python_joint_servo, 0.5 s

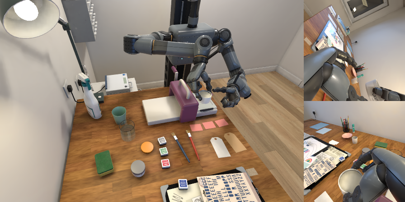R joints 89 73 -72 124 57 -94 152, 621 -174 989, 56 28 -78, 36 -93 -7, 32, tips 16 13 123, 26 79 125, 6 45 64, -13 42 57. L joints 32 24 -26 93 -108 18 -109, 622 -81 953, 12 -97 20, -98 -9 15, 51, tips 17 0 123, 28 -92 125, 6 -43 75, -13 -40 67. Torso joints 462. Camera 1110 -514 1446, -73 16 -67, 22 98 0
right.servo_j([1.553, 1.279, -1.265, 2.158, 1.003, -1.632, 2.655])
right.gripper.move(0.032)
right.move_thumb(0.016, 0.013, 0.123)
right.move_index(0.026, 0.079, 0.125)
right.move_middle(0.006, 0.045, 0.064)
right.move_ring(-0.013, 0.042, 0.057)
left.servo_j([0.561, 0.414, -0.453, 1.619, -1.891, 0.318, -1.896])
left.gripper.move(0.051)
left.move_thumb(0.017, 0.000, 0.123)
left.move_index(0.028, -0.092, 0.125)
left.move_middle(0.006, -0.043, 0.075)
left.move_ring(-0.013, -0.040, 0.067)
torso.move(0.462)

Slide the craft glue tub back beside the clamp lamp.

right.servo_j([1.362, 1.646, -1.209, 2.193, 1.023, -1.190, 2.289])
right.gripper.move(0.017)
right.move_thumb(0.018, 0.027, 0.122)
right.move_index(0.025, 0.065, 0.123)
right.move_middle(0.006, 0.044, 0.064)
right.move_ring(-0.013, 0.041, 0.057)
left.servo_j([0.537, 0.477, -0.436, 1.658, -1.796, 0.325, -1.944])
left.move_ring(-0.013, -0.041, 0.066)
